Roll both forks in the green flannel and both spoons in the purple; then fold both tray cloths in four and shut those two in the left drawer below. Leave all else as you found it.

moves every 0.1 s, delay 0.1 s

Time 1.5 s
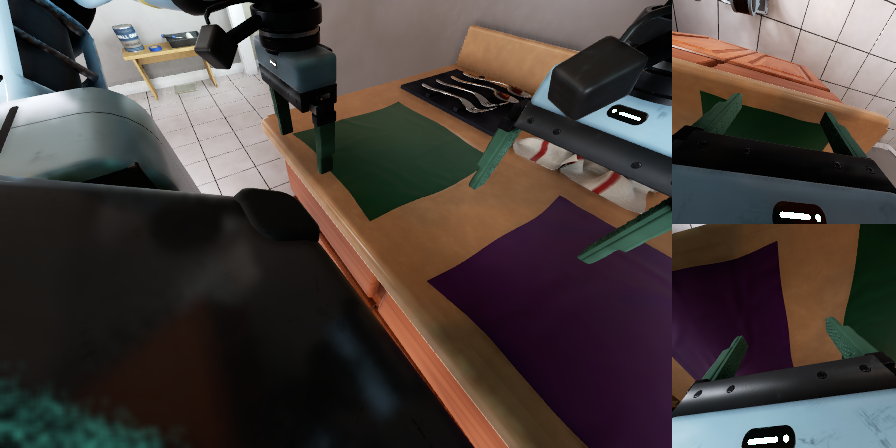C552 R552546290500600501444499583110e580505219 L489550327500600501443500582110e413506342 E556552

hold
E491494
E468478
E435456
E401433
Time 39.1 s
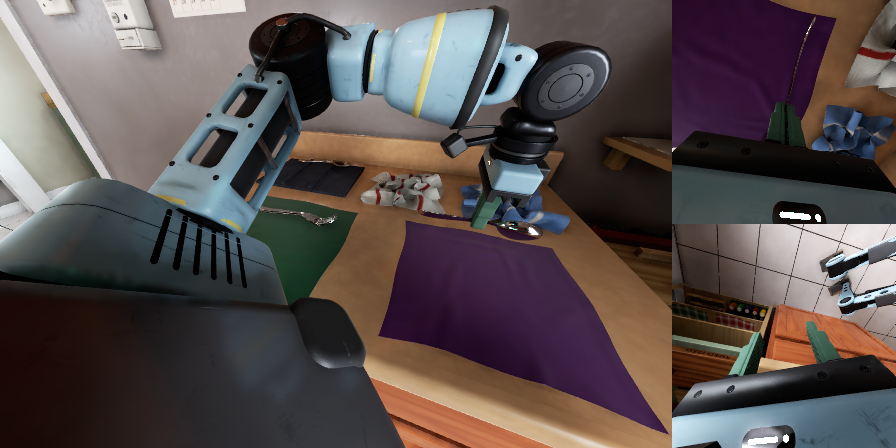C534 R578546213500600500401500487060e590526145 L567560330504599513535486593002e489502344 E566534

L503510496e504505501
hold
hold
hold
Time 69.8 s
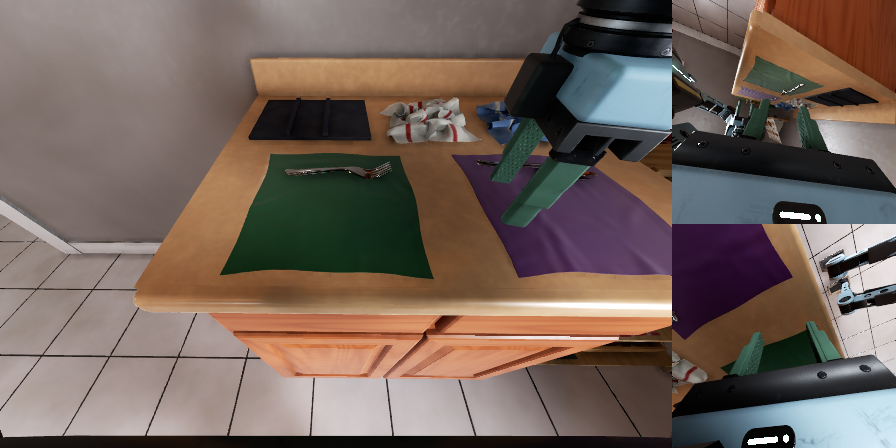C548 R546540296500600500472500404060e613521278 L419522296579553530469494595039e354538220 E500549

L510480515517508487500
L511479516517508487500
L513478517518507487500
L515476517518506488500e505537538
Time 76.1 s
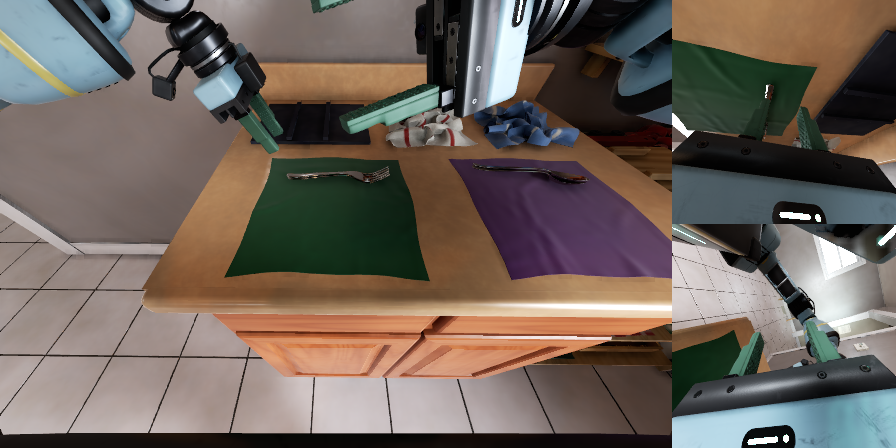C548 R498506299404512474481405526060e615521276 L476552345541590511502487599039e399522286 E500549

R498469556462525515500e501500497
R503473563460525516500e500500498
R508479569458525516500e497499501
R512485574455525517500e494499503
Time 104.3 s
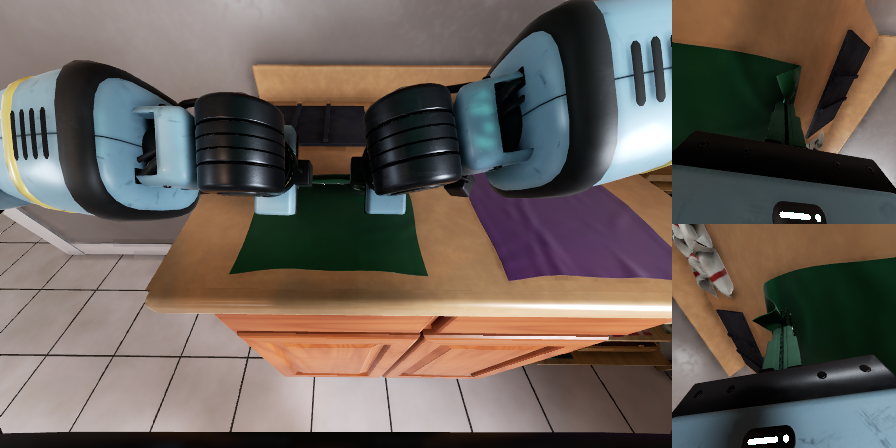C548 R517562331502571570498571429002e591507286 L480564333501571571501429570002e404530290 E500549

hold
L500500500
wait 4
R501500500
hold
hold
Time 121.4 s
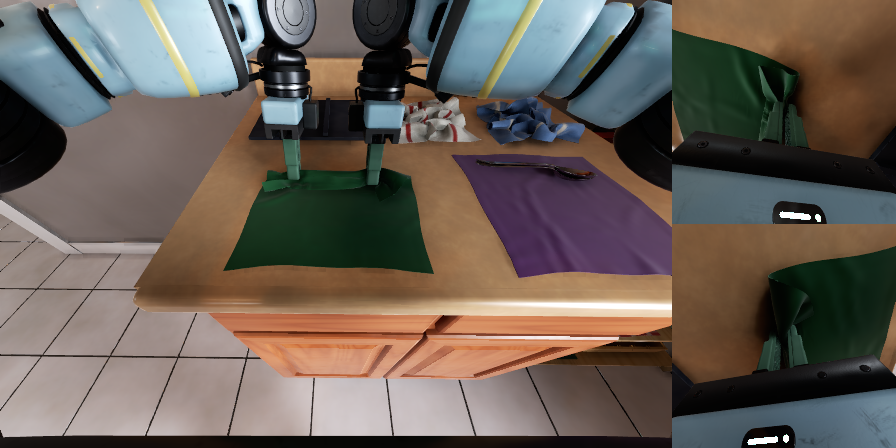C548 R516561331500599483498483401011e576517293 L480563336499598483502517598006e426517293 E500549

hold
hold
hold
hold
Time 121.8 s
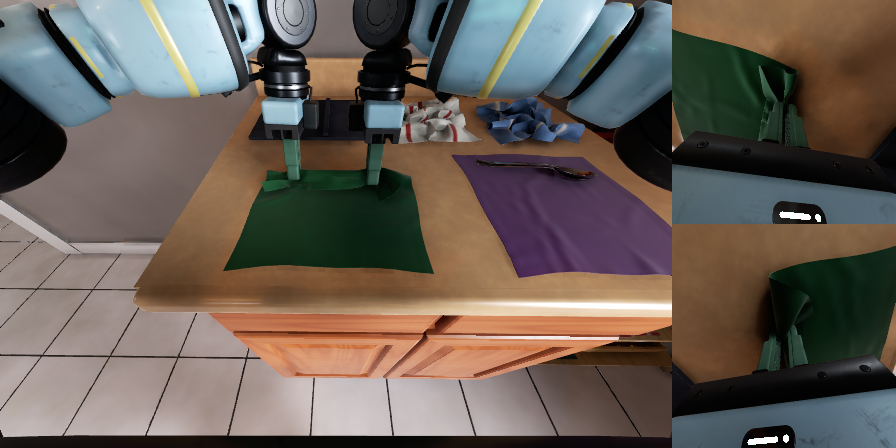C548 R516561331500599483497483401011e576517293 L481563336499598483502517598006e426517293 E500549

hold
hold
hold
hold
hold
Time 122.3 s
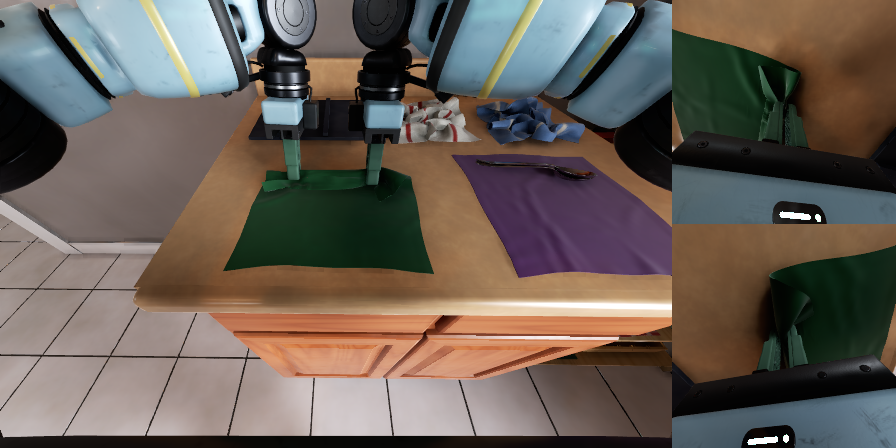C548 R516561331500599483497483401011e576516293 L481563336499598482502518598006e426517293 E500549

hold
hold
hold
hold
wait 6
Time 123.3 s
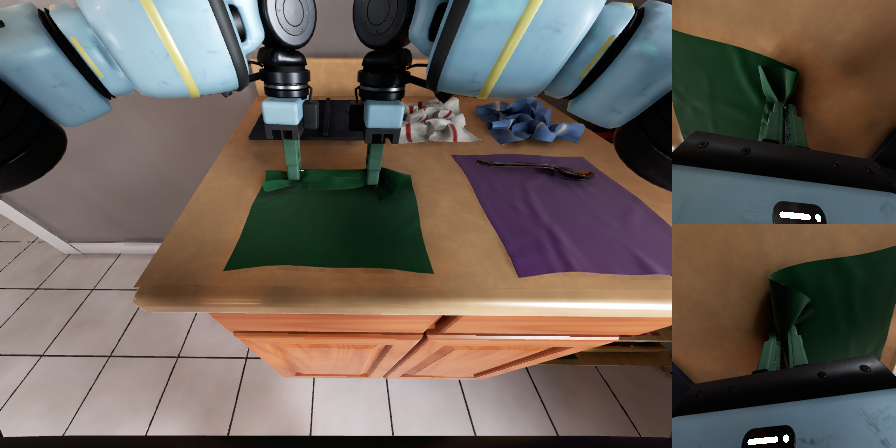C548 R516561331499599483498483401011e576516293 L481563336499598483502517598005e426517293 E500549

R500499499502500500505 L500500499503500500505
R500499499505500500500 L500500499506500499500
R500498499509500500500 L500498498509500499500
R500497499511500500500 L499498499513500499500
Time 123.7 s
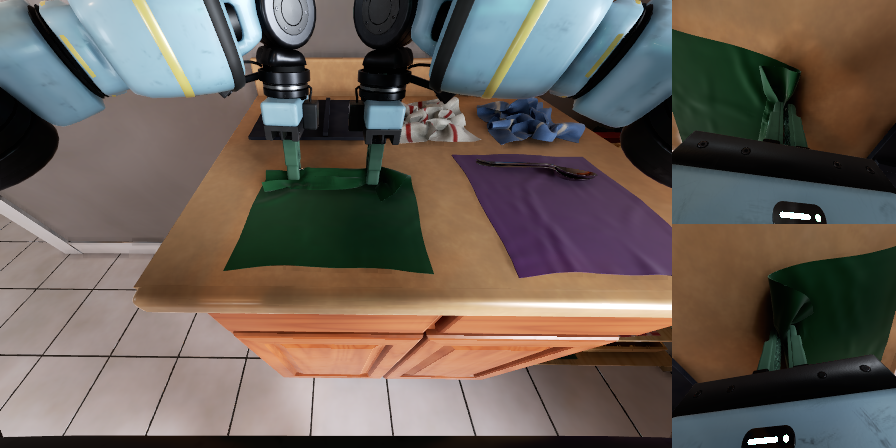C548 R516561331499599489498489401011e579515292 L481563336500599488502512599004e423516292 E500549

R500497499514500500505 L499498499515500499500e480489492
R500497498515500500500 L500497499516500499500
R500497497515500500500 L500497498516500500500
R500497498515500500500 L500498497516500500500
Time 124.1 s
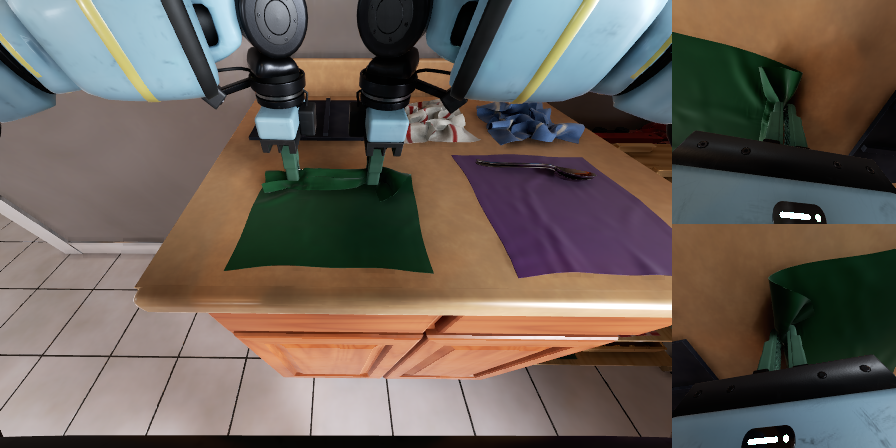C548 R516560330499600510499510400010e585512289 L481562335501599511501489599004e415512289 E500549

R500497498516501500500 L499499497516500499500
R500497498516501500500e510488492 L499498497516501499500
R500497498516500499500 L499498498515501500505
R501497498516500499500 L500498497515500500500
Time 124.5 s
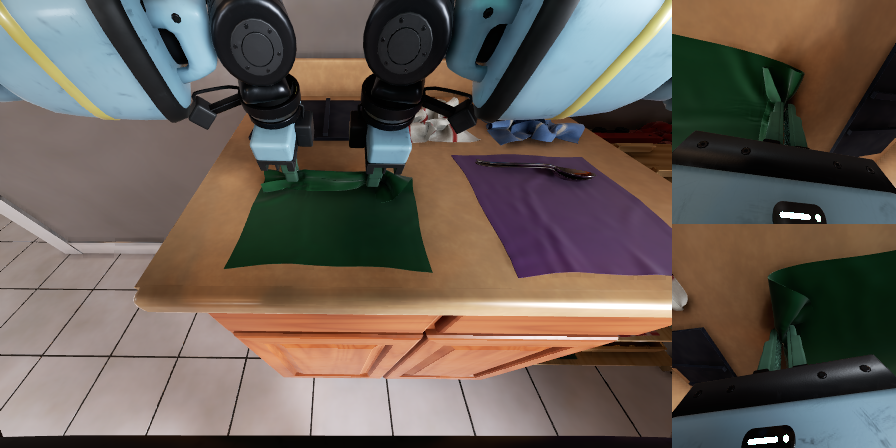C548 R516559329500594533499533406010e590508286 L481561334502594534501466594004e409510286 E500549

R500498498515500500505 L499499498516500500500e493493494
R500499497515501500500 L499499498516500500500
R500499497516501500500 L499500498516500500500
R501500497516501500500 L499500498516501501500
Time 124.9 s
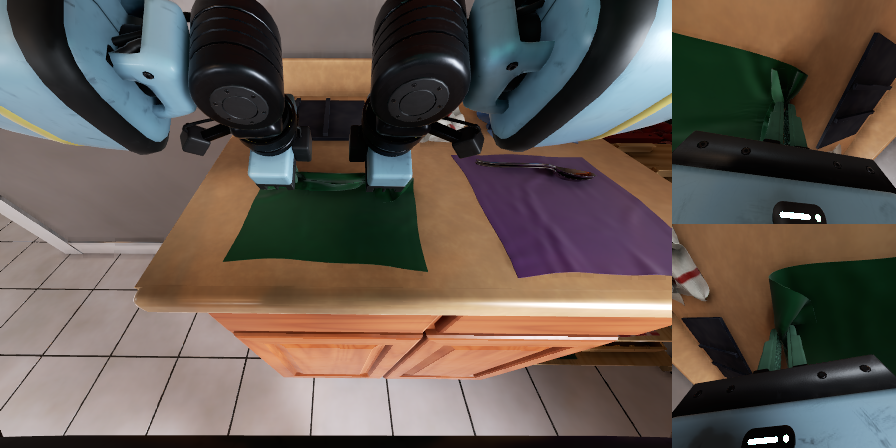C548 R516558328500584554499554416010e591506285 L481560333502583555500445583004e406508284 E500549

R501501497515501500500 L499500498516501501500
R501500497515501500500 L499500498515500500500
R500500497515500500500e498505503 L499500497515500500500
R500500497514500500500e498510505 L499500497514500501500
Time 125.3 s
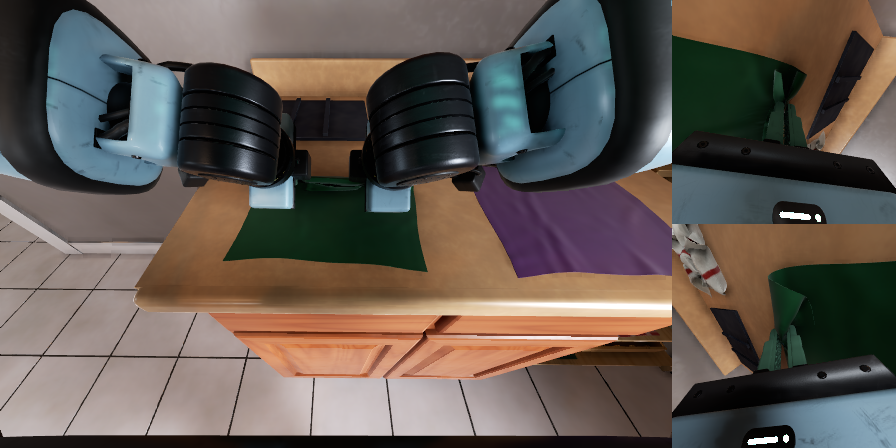C548 R516558327501569572499572431010e591506285 L481560332503568573499427568004e405508284 E500549

R501500497511501500500 L500500498511501501500
R501499498507501500500 L500500498507501501500
R500499499
hold
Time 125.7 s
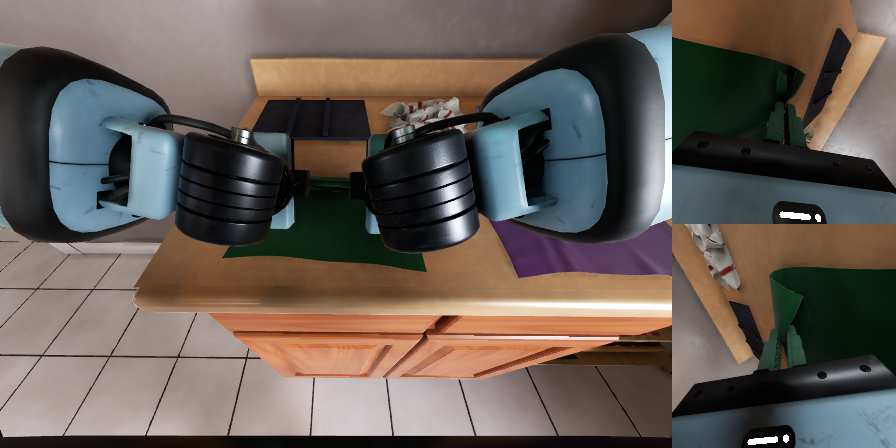C548 R516558326501558581500581442010e590508286 L481560330503557582500418557004e405509285 E500549

hold
hold
hold
hold
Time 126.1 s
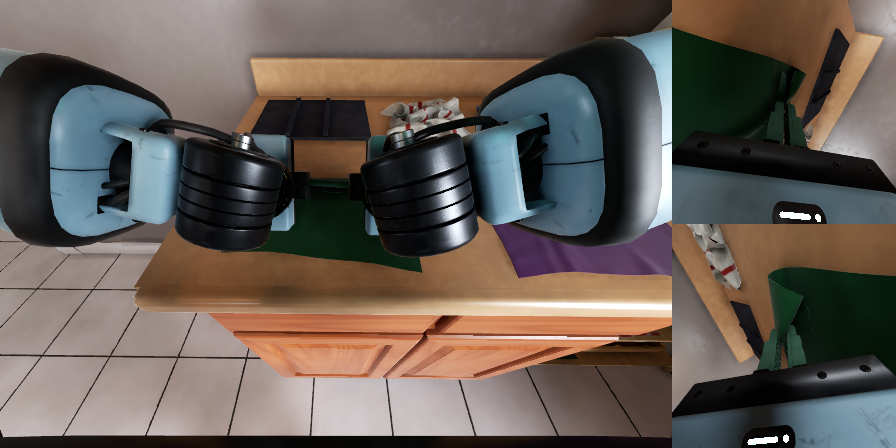C548 R516558326501558581500581442010e590508286 L481560330503557582500418557004e405509285 E500549

hold
hold
hold
hold
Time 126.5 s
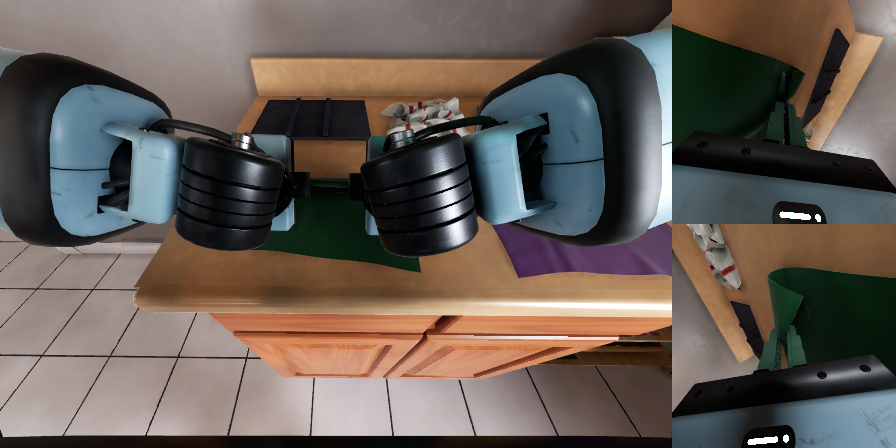C548 R516558326501558581500581442010e590508286 L481560330503557582500418557004e405509285 E500549

hold
hold
hold
hold
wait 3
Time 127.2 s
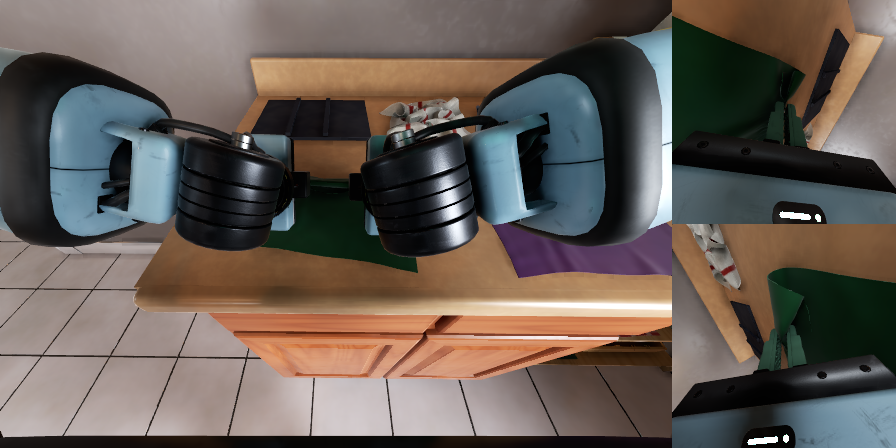C548 R516558326501558581500581442010e590508286 L481560330503557582500418557004e405509285 E500549

hold
hold
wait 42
R500499500500500500512 L499500500500500501512
hold
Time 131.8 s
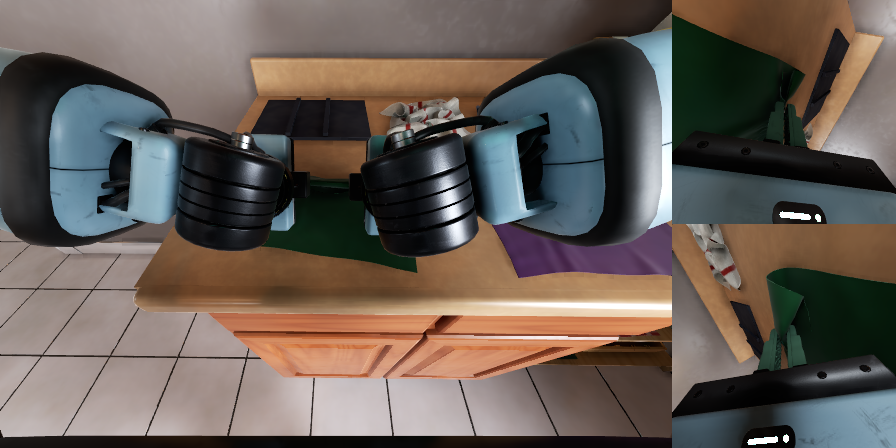C548 R516558326501558581500581442020e590508286 L480560330502557582500418557012e405509285 E500549

R500499500 L500499500
hold
hold
L500499500
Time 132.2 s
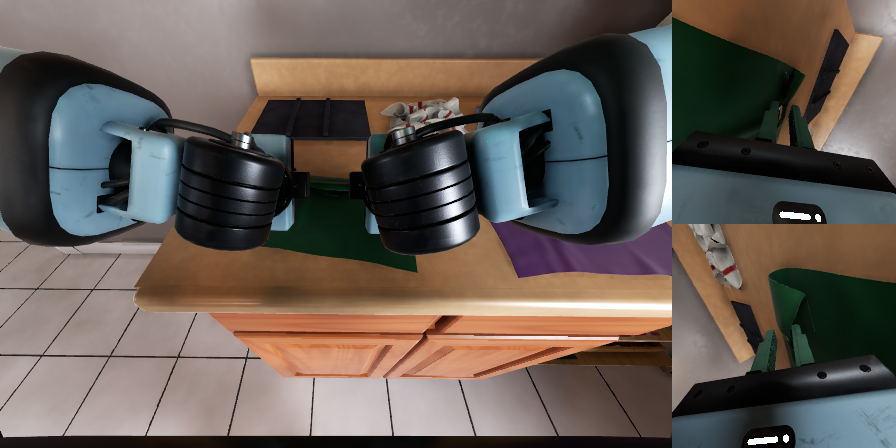C548 R516558326501558581500581442022e590508286 L480560330502557582500418557016e405508284 E500549

hold
hold
R500499497 L500499498
R500498494500501500503 L500499495500500500503e501496499
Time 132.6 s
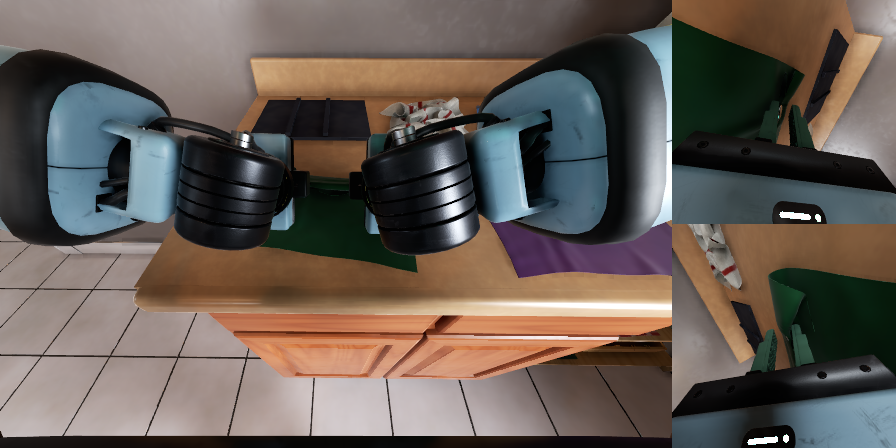C548 R516558326501558581500581442022e590507286 L480559330502557582501418557016e405508284 E500549

R501497492 L500498492e502494498
R501497490 L500497490500500500505e502495498
R500496488499500501500 L500496488498500501500e499501500
R500493487497500501506 L501493487496500501509e498506502
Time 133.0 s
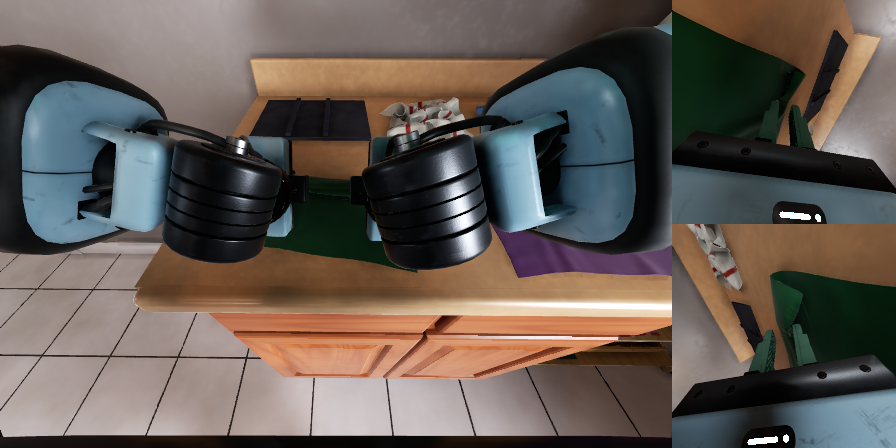C548 R516556321501559581499581441025e590506285 L481558326502558582501418558016e406507284 E500549

R500492488494501500500 L501492488494500500500e498503500
R501491490492501500504 L500492489492500500505
R500491492489500500500 L499492492489499501500
R500492495486500500504 L500493495486499501506
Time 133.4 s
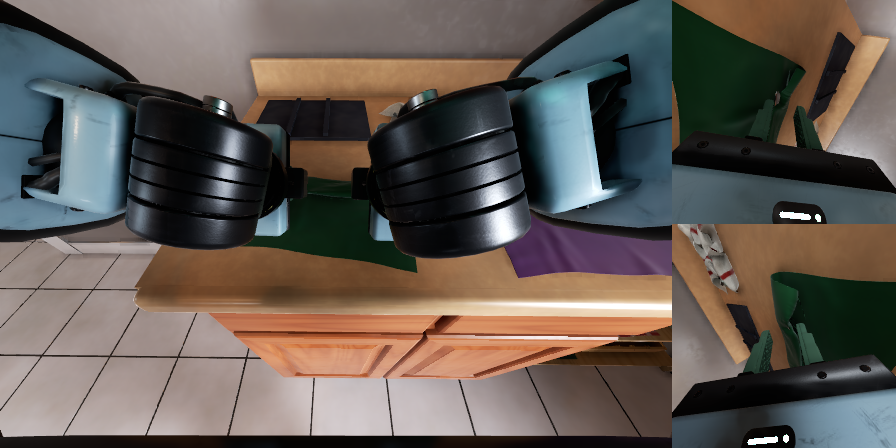C548 R516553317502568574498574432035e591504283 L481554321501567574501426567030e405506283 E500549

R500493499484500500500 L500494498483500501500
R500494501483500501504 L500494501482500501505
R500494501482500501500 L500494501482500500500
R500494501482500501504 L501494501482500500506
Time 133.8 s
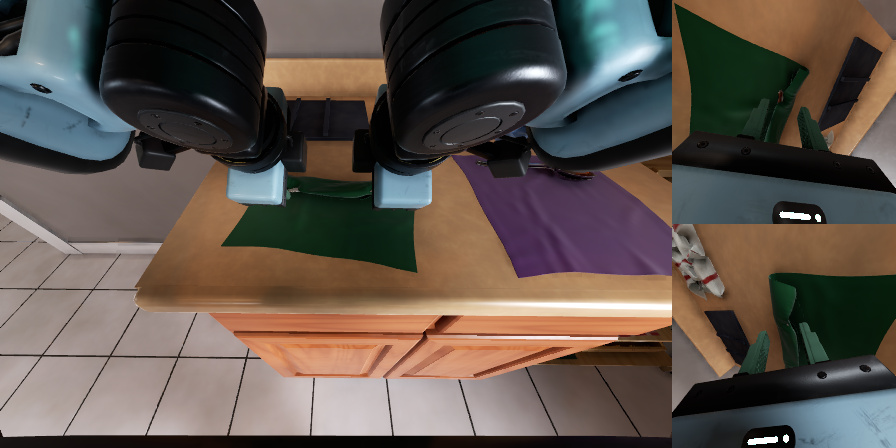C548 R516550316501584554498554416043e593504283 L481552321501584554502446584041e405506283 E500549

R500495502483500501500 L500495502483500501500
R500496503483500500504 L500496502483500501504e509498503
R500497503483500500500 L501497502482500500500
R499499503483500500503 L501498502482499500503
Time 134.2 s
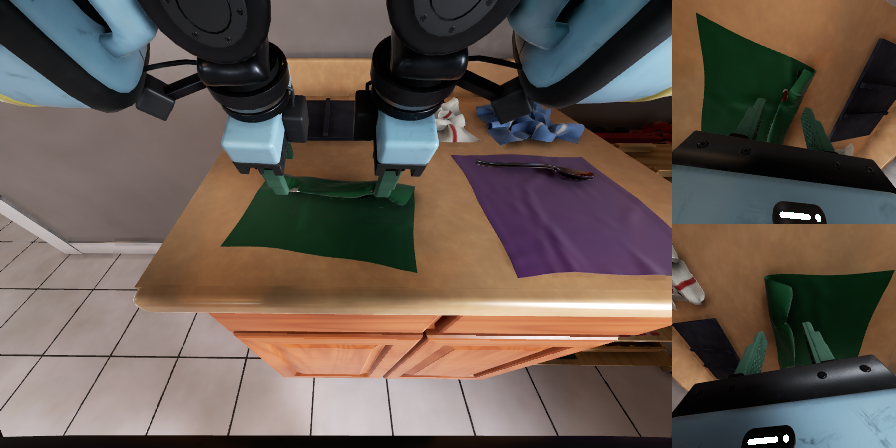C548 R516548317501595530498530405051e591506285 L481550322501595530502470595051e408506284 E500549

R500501503483500500500 L500501503482499501500
R500502504483500501504 L500502504483500501504
R500503504483500501500e489506506 L500502504483500500500
R500503504483500500504 L500502504483500500504
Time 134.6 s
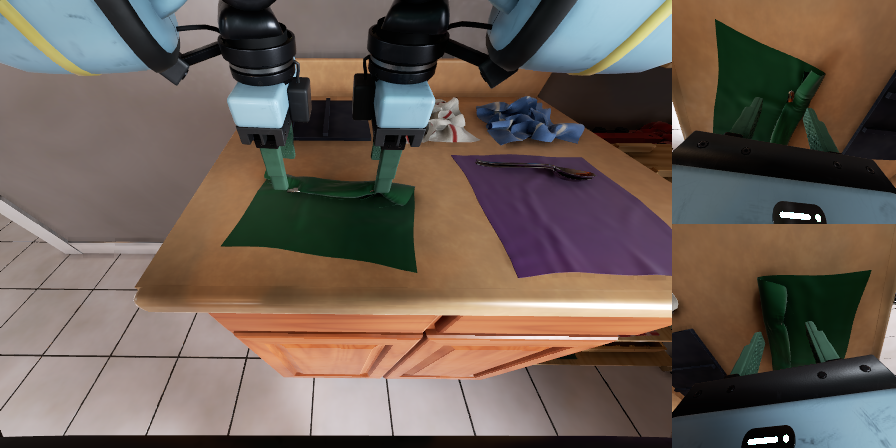C548 R516548319500600505498504400058e586509288 L481550323500600504502496600058e414509288 E500549

R500503503483500500500 L500502504483500501500
R500503504483500500503 L501502503483500501503e520504507
R500502504483500500500 L501502503483500501500e520502505
R500502503484500500500e483504505 L500501503484500501500e520500503
